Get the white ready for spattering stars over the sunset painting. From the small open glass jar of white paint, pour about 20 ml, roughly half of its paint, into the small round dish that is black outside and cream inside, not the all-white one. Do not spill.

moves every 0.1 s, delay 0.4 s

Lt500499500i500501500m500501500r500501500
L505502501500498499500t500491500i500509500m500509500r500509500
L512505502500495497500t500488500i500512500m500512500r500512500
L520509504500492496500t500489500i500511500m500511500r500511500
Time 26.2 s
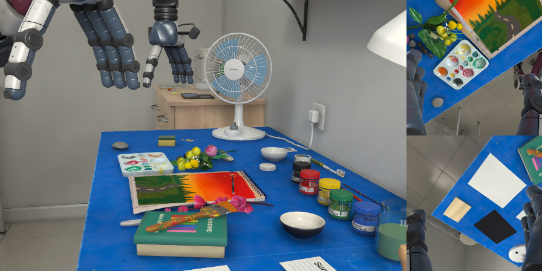C513 R465508374500600500555500584126t500425645i523574647m500574647r477574647e394438340 L478520526500600500445500416126t500576645i523426647m500426647r477426647e465440451

L527512505500490494500t500491500i500511500m500511500r500511500
L533515506500487493500t500493500i500511500m500511500r500511500
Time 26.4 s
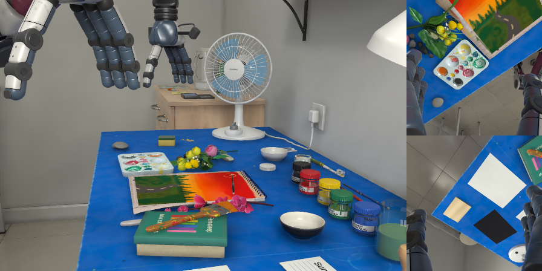C513 R465508374500600500555500584126t500425645i523574647m500574647r477574647e394439340 L478520526500600500445500416126t500575645i523427647m500427647r477427647e465440451

L538517507501485492500t500494500i500511500m500511500r500511500
L540518507501485491500t500494500i500511500m500511500r500511500e512516506
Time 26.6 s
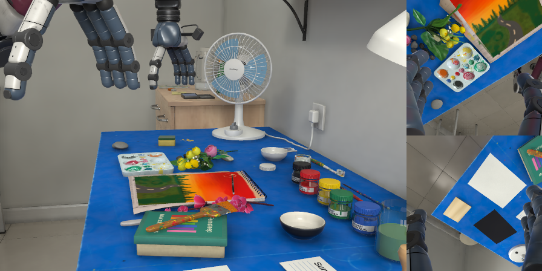C513 R465508374500600500555500584126t500425645i523574647m500574647r477574647e394438340 L481521527503600500449501414113t500566645i523436647m500436647r477436647e466441451

L541518507501485490500t500493499i500510500m500510500r500510500e513518505
L541518507500484490500t500492499i500504500m500504500r500504500
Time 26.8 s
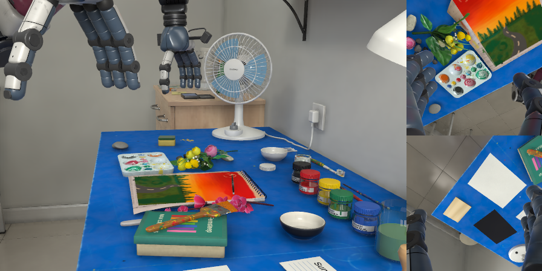C513 R465508374500600500555500584126t500425645i523574647m500574647r477574647e394438340 L487524528507600500456503410102t500562646i523442647m500442647r477442647e467443453

L541518507501484490500t500491500i500504500m500504500r500504500
L540518507501484490500t500491500
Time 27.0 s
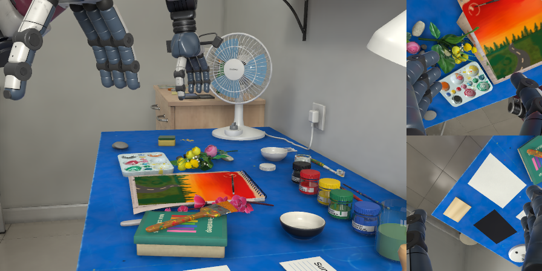C513 R465508374500600500555500584126t500425645i523574647m500574647r477574647e394438340 L495528530512599502467506406092t500558646i523449647m500449647r477449647e470445455

L540518507501484490500t500499500i500503500m500503500r500503500
L541518507500484491500t500490499i500508499m500508499r500508499
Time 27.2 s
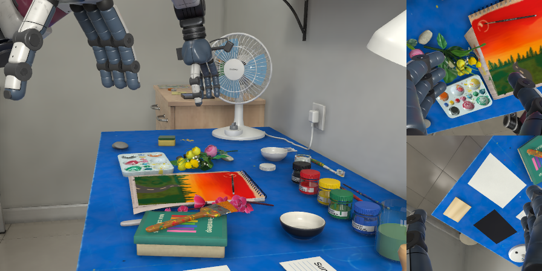C513 R465508374500600500555500584126t500425645i523574647m500574647r477574647e394439340 L504531531518598504478508403082t500555645i523455647m500455647r477455647e472449456

L541518507500484491500t500497500i500501500m500501500r500501500e510523502
L541518507501484490500t500494500i500502500m500502500r500502500e510524502
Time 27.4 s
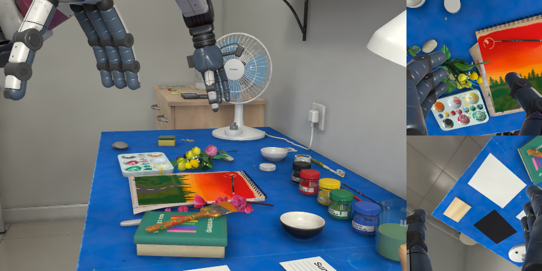C513 R465508374500600500555500584126t500425645i523574647m500574647r477574647e394439340 L513535532524597506490509401077t500550645i523456647m500456647r477456647e475453457

L541518507501484490500t500500499i500497500m500497500r500497500e509524503
L541518507501484490500t500501500e509526504
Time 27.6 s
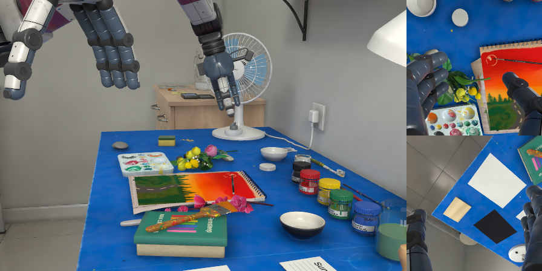C513 R465508374500600500555500584126t500425645i523574647m500574647r477574647e394439340 L519538534528596509499510400073t500548645i523457647m500457647r477457647e477457458

L542518507501485490500t500501500e508528504
L541518507501485490500
